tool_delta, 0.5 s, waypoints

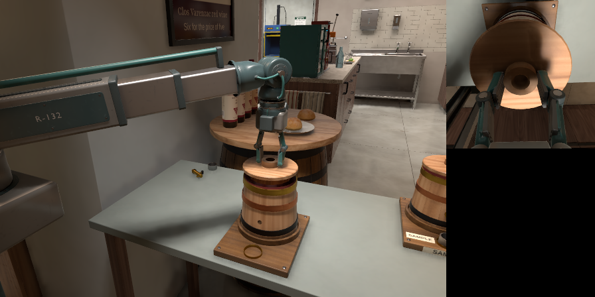R 118 322 757, 0 100 0, 90 0 -44, 45. Base. Camera 557, -1 36 93, 100 2 0

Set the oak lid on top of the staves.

R501500513500501499490 B500500500
